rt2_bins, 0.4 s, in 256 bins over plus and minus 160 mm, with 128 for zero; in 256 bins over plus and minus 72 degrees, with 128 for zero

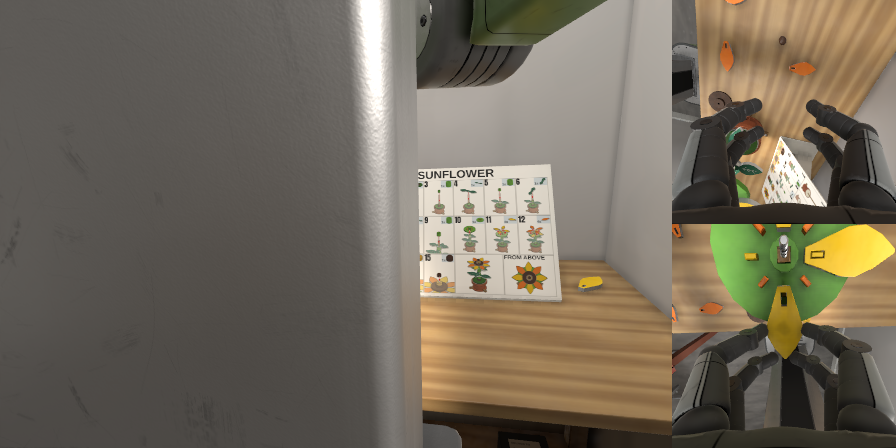R 388 38 285, 1 0 -100, -1 -100 0, 34, tips 18 -24 147, 18 26 146, -18 14 144, -18 -15 143. L 564 275 280, 0 0 -100, 97 26 0, 48, tips 19 32 147, 18 -32 147, -18 -32 146, -18 32 146. Base. Camera -217 -128 402, 94 24 -26, 23 -97 -7

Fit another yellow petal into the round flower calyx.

0 131 128 122 128 128 127 215 128 128 128 128 128 128 128 128 128 128 128 128 128 128 128 128 128 128 156 128 128 128 128 128 128 128 128 128 128 128 128 128 128 128
